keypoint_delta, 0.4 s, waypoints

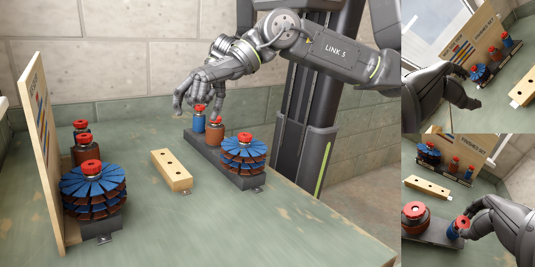R 3 225 779, 6 98 -21, -97 1 -23, 30, tips 12 16 104, 20 60 105, 5 58 105, -8 35 47, -19 35 42. L 0 149 457, -23 97 -8, 94 24 26, 58, tips 13 -5 105, 19 -75 106, 5 -76 105, -8 -34 55, -18 -33 50. Base. Camera 358, 1 39 92, 100 -4 0

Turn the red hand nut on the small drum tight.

R477486546504501502481502518t500496500i500507500m500507500r500499505l501498504 L493516604511496494524513532t500495500i501503500m500508500r500500499l500500500 B500500500
